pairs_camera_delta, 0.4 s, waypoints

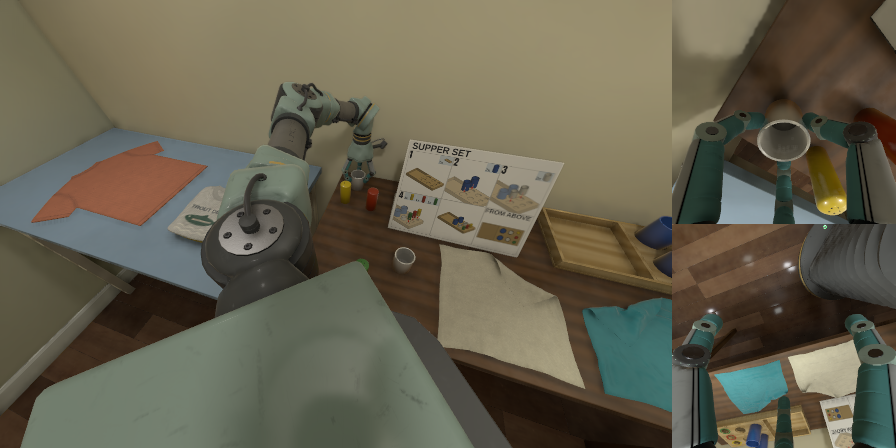R 428 302 161, 0 64 77, -42 -69 59, 142, tips 0 -82 147, 71 41 147, -71 41 147. L 85 -183 866, 0 64 77, 78 48 -40, 49, tips 0 32 146, 28 -17 146, -29 -17 146. Base. Head 65 50. Camera 597, 0 -64 -77

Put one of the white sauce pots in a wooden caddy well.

R: position x=+0 y=+0 z=+0 rotation rx=+0.1 ry=+0.0 rz=+0.0 | L: position x=+0 y=-7 z=-8 rotation rx=-0.4 ry=-0.2 rz=-0.5 grip=-15 thumb thumb_x=+0 thumb_y=-22 thumb_z=-9 index index_x=-26 index_y=+15 index_z=-12 middle middle_x=+27 middle_y=+16 middle_z=-13 | base forward=+0 left=+1 turn_left=+0.0
